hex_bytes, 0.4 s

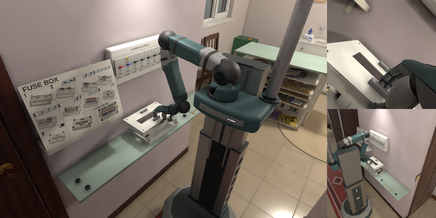R -11 788 1057, -21 96 20, -72 -29 62, 35, tips 16 22 124, 21 73 125, 4 73 125. Base. Camera 936, 1 56 83, 100 -3 0

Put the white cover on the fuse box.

7FE7FC7FF800800800C8F800800800800800800800800800585800802
